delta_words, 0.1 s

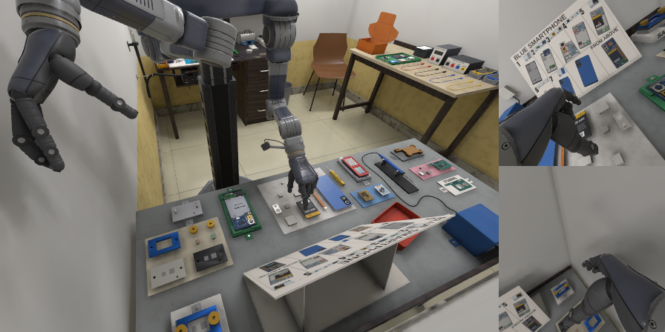R -216 183 261, 54 82 -21, -55 15 -82, 96, tips 15 -12 123, 21 106 124, 4 106 125, -13 107 122, -28 104 102. L 167 593 484, 1 97 -23, -36 22 91, 58, tips 15 3 125, 15 -97 125, 6 -43 74, -10 -40 66, -21 -39 60. Base. Camera 654, 0 68 73, 100 -1 0

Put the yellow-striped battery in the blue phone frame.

R right 0 L right 24 down 8 near 7 tipaway 6 close 1t500500500i501500499m500500499r500500499l500500500 B500500500
